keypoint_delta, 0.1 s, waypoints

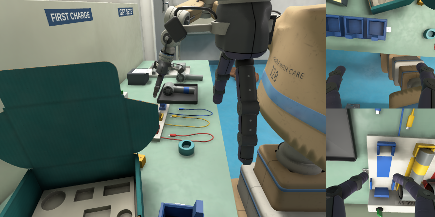R -46 327 782, -31 95 3, -14 -2 -99, 44, tips 0 -30 145, 0 30 146. L 88 146 239, 0 100 0, 4 0 100, 126, tips 0 75 146, 0 -74 147. Base. Camera 419, -2 47 88, 100 5 0

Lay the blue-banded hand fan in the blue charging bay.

R558505582496499497497499506t500500500i500500500 L500500500500500500500500500 B501500500
